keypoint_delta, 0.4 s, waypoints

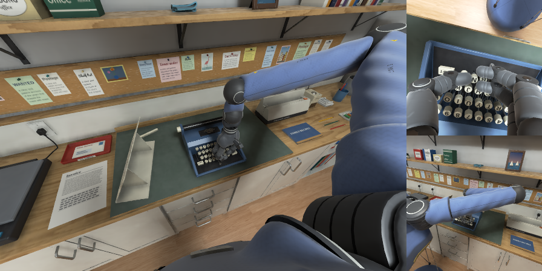R 115 605 455, 0 100 0, -87 0 -49, 7, tips 0 -16 159, 15 12 160, -15 14 160. Base. Head -20 45. Camera 683, 0 71 70, 100 0 0

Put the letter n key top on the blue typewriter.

R501505500495501498503501503t500501500i500500500m500497499 B500500500 E500500
